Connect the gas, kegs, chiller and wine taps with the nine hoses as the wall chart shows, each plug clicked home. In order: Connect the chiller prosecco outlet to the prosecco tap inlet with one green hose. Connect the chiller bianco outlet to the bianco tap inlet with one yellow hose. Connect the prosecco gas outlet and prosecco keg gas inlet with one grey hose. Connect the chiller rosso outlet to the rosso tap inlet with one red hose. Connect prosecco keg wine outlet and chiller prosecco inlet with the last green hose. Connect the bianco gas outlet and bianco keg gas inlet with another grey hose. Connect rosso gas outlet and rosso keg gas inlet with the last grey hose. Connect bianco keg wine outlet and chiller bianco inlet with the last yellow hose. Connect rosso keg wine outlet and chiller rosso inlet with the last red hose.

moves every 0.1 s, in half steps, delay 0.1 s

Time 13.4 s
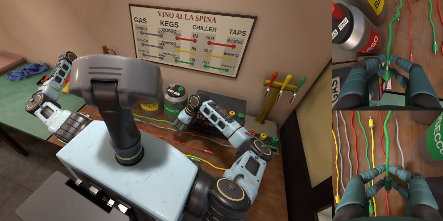C545 R516676393452587508544516588004t519489628i519509627m481513629r481487629e580637323 L403651452555583511467533412003t519510630i519491630m481486631r481512631e374622371

R535458481513510550500 L588370479500472433500
R541466480518516545500 L599388474497474441500e506554485
R552474479523522538500 L618414467491478450500
R562482479526530530500 L635434459488482458500r500464476
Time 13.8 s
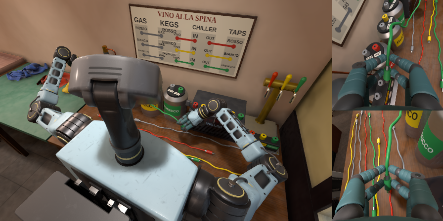C545 R522669391432570520546520586004t519489628i519509627m481513629r481487629e587642309 L420631449577560520494539408003t519510630i519491630m481486631r481512631e375630368

R568488478529534524500 L648450453485484463500
R570492478529538520500 L657458452483486465500
R570494478532540519500 L659462451481486465500e512528498
R570494478532540519500 L659464451481486467500
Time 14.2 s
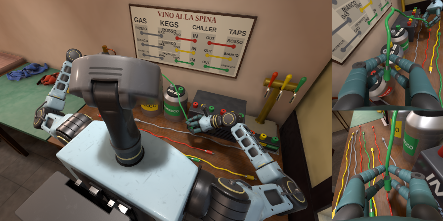C545 R534667388431555546562513578004t519489628i519509627m481513629r481487629e593644290 L445623442585547523510529405003t519510630i519491630m481486631r481512631e377637368

R570494478532540519500 L659464449483486467500
R570494478530540518500e510484402 L659464449483486467500
R570494480530540518500 L661464449483486467500
R569492482532540519500 L661464449483486467500
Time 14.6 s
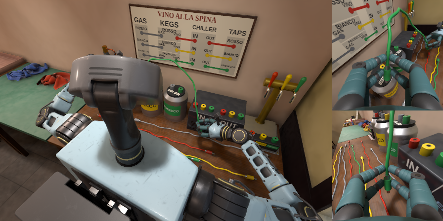C545 R546666385439538570577508563004t519489628i519509627m481513629r481487629e595642272 L472617435590534526522516404003t519510630i519491630m481486631r481512631e379636370

R569488484530538517500 L659466449484486469500e537486552
R569484484528534514500 L657468448488486470500e566510562
R571474484525528512500 L658468444494484473500e599540567
R573466486521524507500 L660468443498484475500
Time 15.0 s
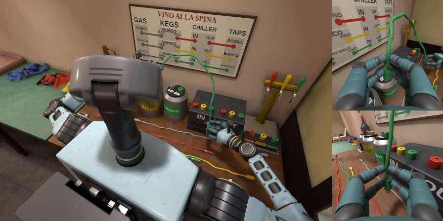C545 R558663383452520585588506548004t519489628i519509627m481513629r481487629e592643260 L499613427592522532532504405003t519510630i519491630m481486631r481512631e388637380

R572456488519518505500 L663466439501482478500
R572450490518516503500 L663464439505482481500
R572448490516514500500 L661464439507480483500
R572448490516512500500 L659464438507480483500
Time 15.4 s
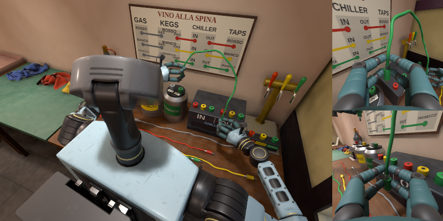C545 R571655382461510591592504539004t519489628i519509627m481513629r481487629e589645255 L526608419590512542542501409003t519510630i519491630m481486631r481512631e416647388

R566450491514512500500 L646468441506482485500e677524492
R558456492514510500500 L629472446506484485500e652510482
R541466494510508499500 L597478458506488489500
R527476496508506499500 L565484469503492490500
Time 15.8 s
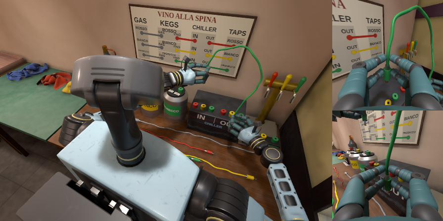C545 R581647381466503594594501534004t519489628i519509627m481513629r481487629e587647253 L548603411586504551551500414003t519510630i519491630m481486631r481512631e442650387

R512484498 L535490481
R502492498502502500500
hold
hold
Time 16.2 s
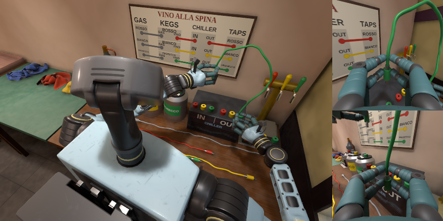C545 R583646381468502595595500532004t519489628i519509627m481513629r481487629e587647253 L553602409585502552552499415003t519510630i519491630m481486631r481512631e448650385

hold
hold
L496498499
R496498501 L493500503
R494498501
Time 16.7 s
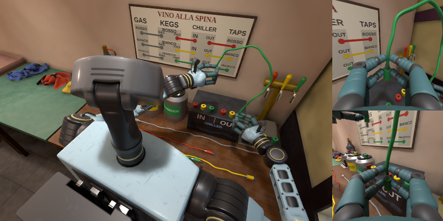C545 R583646381468502595595501532004t519489628i519509627m481513629r481487629e587648253 L553602409585502552552499415003t519510630i519491630m481486631r481512631e448650385

hold
hold
hold
hold
B498499492
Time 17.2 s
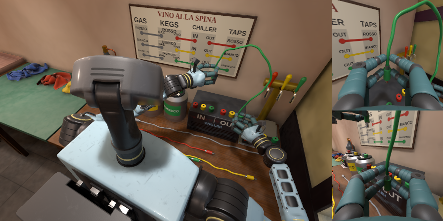C545 R583646381468502595595501532004t519489628i519509627m481513629r481487629e587647253 L553602409585502552552499415003t519510630i519491630m481486631r481512631e447651385

B493499476
B487498458
L495496491502498500500 B482497446
B481496442
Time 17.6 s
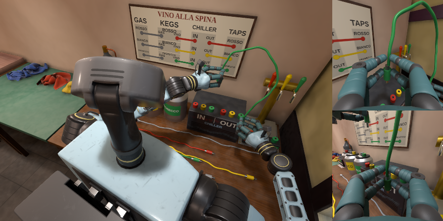C545 R589646368476502597597501524004t519489628i519509627m481513629r481487629e581647236 L562602399590502544544499410003t519510630i519491630m481486631r481512631e457651383

B483497447
L497500504 B487498458
B492499475
hold
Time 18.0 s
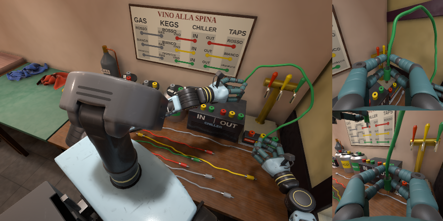C545 R597645342490501600600501510004t519489628i519509627m481513629r481487629e571647218 L574602377595502532532500405003t519510630i519491630m481486631r481512631e467651378

hold
hold
hold
hold
